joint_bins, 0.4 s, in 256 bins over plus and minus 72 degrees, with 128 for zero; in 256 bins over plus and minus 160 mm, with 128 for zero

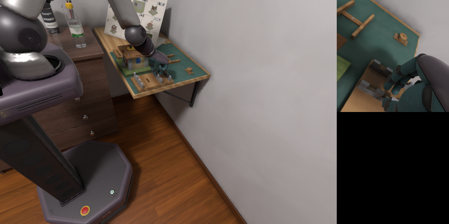R joints -15 39 -25 125 -34 -23 49, 496 -29 845, 2 8 -100, 98 -18 0, 11, tips 15 34 124, 24 60 126, 6 60 126, -10 40 66, -22 39 59. Torso joints 681. Base. Camera 68 -573 1293, 48 49 -73, 77 -63 9

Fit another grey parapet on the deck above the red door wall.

127 133 128 127 131 125 126 0 128 132 128 128 123 128 128 122 128 128 128 128 128 128 128 128 128 128 128
